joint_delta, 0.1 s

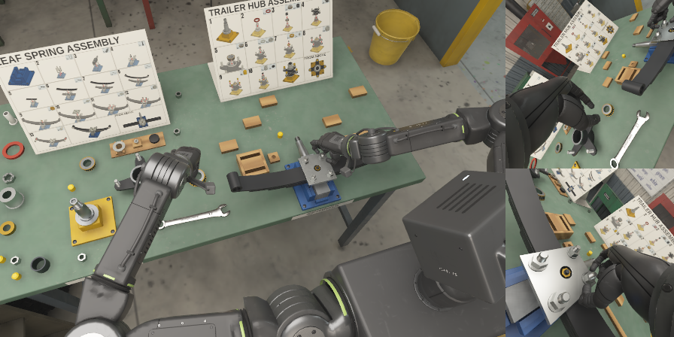R joints 89 42 -107 122 39 -56 72, 481 -59 94, 7 4 -100, 89 45 8, 14, tips 12 21 90, 15 58 91, 6 37 57, -8 35 50, -18 33 45. L joints 131 85 -121 123 89 -60 15, 453 308 233, 1 0 -100, -91 42 -1, 6, tips 12 -26 104, 13 -52 105, 5 -36 63, -8 -34 56, -18 -33 50. Torso joints 711. Base. Camera 38 318 988, 45 -17 -88, -30 -95 3

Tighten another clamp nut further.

R509502505504513496496501t501500500i499500500m500500504r499500503l501499503 Lt500500500i500499500m500500499r500500499l500500500 B500500500
